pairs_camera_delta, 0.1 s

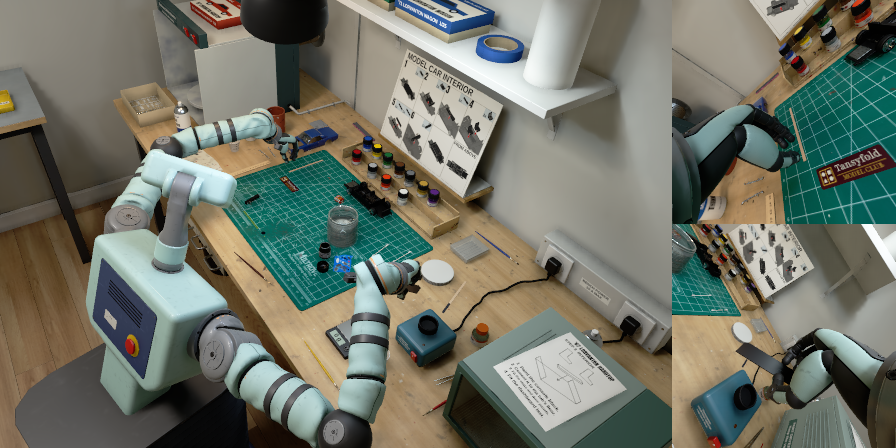R 165 143 1215, 25 63 73, 60 -69 40, 8, tips 15 24 91, 15 53 92, 5 37 56. L -154 -217 1824, 2 74 67, -67 50 -54, 13, tips 12 -27 104, 19 -52 106, 6 -52 105. Base. Camera 1889, 3 -75 -66

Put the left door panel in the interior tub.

R: position x=+0 y=+0 z=+0 grip=-4 thumb thumb_x=+0 thumb_y=+2 thumb_z=-1 index index_x=+0 index_y=-3 index_z=-1 middle middle_x=+0 middle_y=+0 middle_z=+0 | L: position x=+0 y=+0 z=+0 rotation rx=+0.1 ry=+0.0 rz=+0.0 thumb thumb_x=+0 thumb_y=+0 thumb_z=+0 index index_x=-1 index_y=+0 index_z=+0 middle middle_x=+0 middle_y=+0 middle_z=+0 | base forward=+15 left=+9 turn_left=-4.5
